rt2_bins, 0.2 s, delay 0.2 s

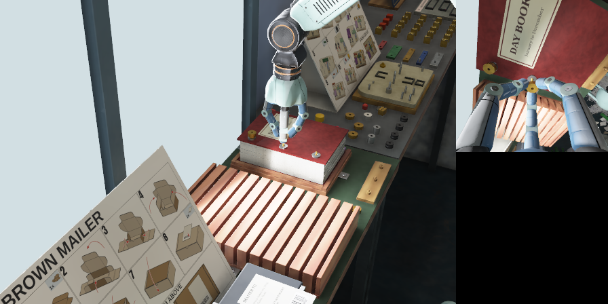R 469 134 117, -1 0 -100, -100 -9 1, 15, tips 0 -15 146, 14 8 146, -13 7 146. Base. Camera -257 1131 894, 55 -62 -56, -74 -67 0

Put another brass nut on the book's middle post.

0 128 128 125 128 128 128 255 128 128 128 128 128 128 128 128 128 128 128 128
